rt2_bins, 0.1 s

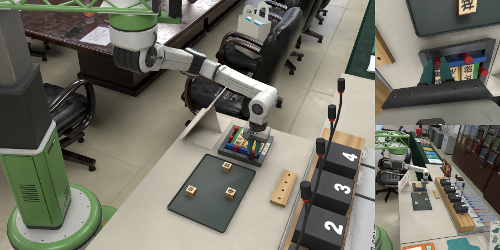R 764 83 50, 0 0 -100, -92 40 0, 18. Base. Camera 514 -1065 1042, -1 80 -61, 100 3 3

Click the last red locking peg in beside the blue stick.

0 128 128 128 128 128 128 167 128 128 128
